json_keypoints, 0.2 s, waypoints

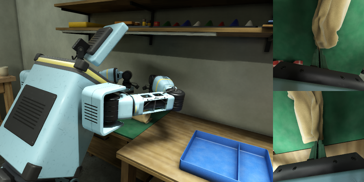R 569 -183 75, -7 5 -100, 100 0 -7, 3. L 577 30 71, -6 -5 -100, -100 8 5, 2. Base. Camera -428 -712 513, 81 53 -27, 56 -83 5
{"right": {"points": [577.4, -189.5, 194.8, 558.1, -183.2, 76.0, 580.8, -183.2, 74.5]}, "left": {"points": [584.2, 35.8, 191.0, 566.5, 31.1, 71.9, 588.4, 29.4, 70.8]}, "base": [0.0, 0.0, 0.000]}

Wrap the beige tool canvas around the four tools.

{"right": {"points": [555.7, -191.1, 214.9, 535.2, -184.9, 96.1, 560.2, -184.9, 94.4]}, "left": {"points": [564.1, 40.8, 207.0, 544.8, 36.4, 88.0, 570.0, 34.4, 86.6]}, "base": [0.0, -0.1, 0.000]}
